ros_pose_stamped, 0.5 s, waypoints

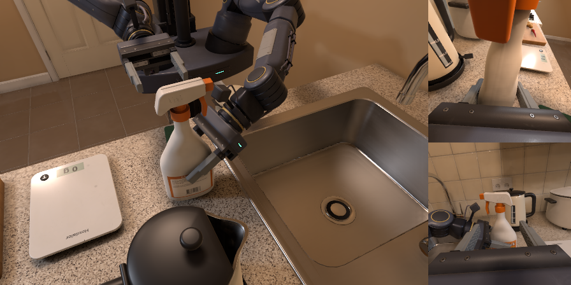R 547 -233 1128, 99 2 -12, 2 -100 0, 80. L 660 -240 995, 13 -87 -48, -99 -15 0, 63. Camera 1032 -329 1427, -66 27 -70, 41 91 -2
right_pose: {position: {x: 0.5474, y: -0.2330, z: 1.1282}, orientation: {x: -0.749, y: -0.007, z: -0.662, w: 0.006}}
right_gripper: {position: 0.0800}
left_pose: {position: {x: 0.6599, y: -0.2404, z: 0.9950}, orientation: {x: 0.651, y: -0.562, z: 0.386, w: 0.333}}
left_gripper: {position: 0.0628}

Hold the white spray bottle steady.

right_pose: {position: {x: 0.5468, y: -0.2325, z: 1.1283}, orientation: {x: -0.750, y: -0.008, z: -0.662, w: 0.006}}
left_pose: {position: {x: 0.6598, y: -0.2406, z: 0.9950}, orientation: {x: 0.650, y: -0.562, z: 0.388, w: 0.333}}
left_gripper: {position: 0.0504}
